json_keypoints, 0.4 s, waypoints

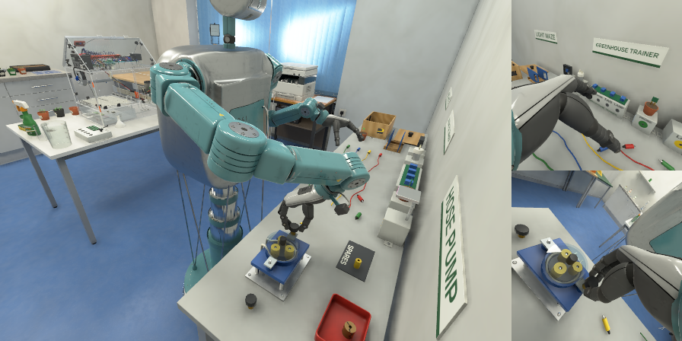R 396 -161 111, 0 1 -100, -98 -18 0, 22, tips 16 27 125, 24 65 126, 6 64 125. L 396 343 202, 66 -40 -63, -59 -80 -11, 96, tips 15 12 123, 21 -106 124, 4 -106 125. Base. Camera 572 -658 575, -46 74 -49, 83 55 4
{"right": {"points": [396.4, -161.6, 231.3, 416.9, -156.9, 111.2, 375.4, -164.6, 111.3], "thumb": [15.7, 27.4, 125.0], "index": [24.1, 65.0, 126.1], "middle": [6.1, 64.1, 125.5]}, "left": {"points": [315.9, 391.0, 277.9, 361.5, 296.2, 196.0, 429.9, 389.0, 208.8], "thumb": [15.1, 11.9, 123.1], "index": [21.2, -105.6, 124.3], "middle": [4.1, -106.1, 125.3]}, "base": [0.0, 0.0, 0.000]}

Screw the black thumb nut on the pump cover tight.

{"right": {"points": [397.1, -161.6, 230.3, 409.5, -161.3, 110.3, 384.5, -161.5, 110.3], "thumb": [16.6, 43.9, 120.4], "index": [23.1, 56.8, 123.8], "middle": [6.1, 58.2, 122.9]}, "left": {"points": [315.9, 391.0, 277.8, 361.4, 296.2, 195.9, 429.9, 389.0, 208.7]}, "base": [-0.1, 0.0, 0.000]}
